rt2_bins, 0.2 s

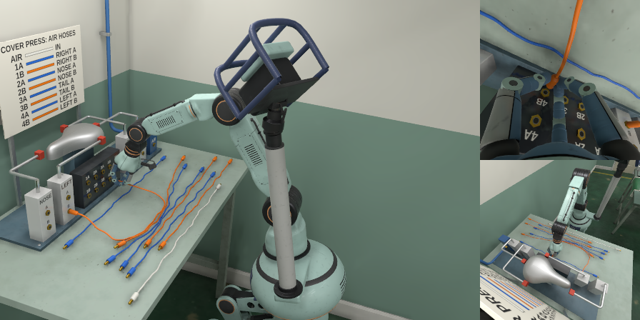R 588 5 55, 36 -2 -93, 5 100 0, 7, tips 0 -24 146, 2 0 145, -7 1 148. Base. Camera -205 1296 919, 23 -87 -44, -95 -30 10

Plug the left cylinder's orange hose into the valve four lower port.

0 132 128 129 128 128 129 222 128 128 128 128 128 128 128 128 128 128 128 128
